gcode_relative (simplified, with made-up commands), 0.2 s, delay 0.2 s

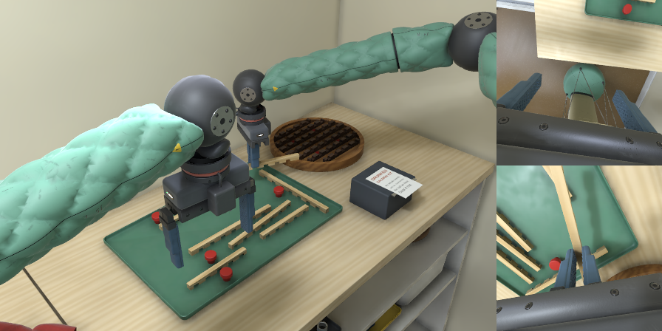R 914 -186 87, 0 0 -100, 96 -29 0, 11. L 507 182 297, 0 0 -100, 0 -100 0, 110. Camera 32 442 769, 69 -48 -54, -59 -81 -4

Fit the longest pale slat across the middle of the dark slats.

T1 G91 G1 X10.0 Y-54.1 Z0.6 A-0.1 B-0.4 C-12.8 S0.5
T2 G91 G1 X0.0 Y-0.4 Z0.0
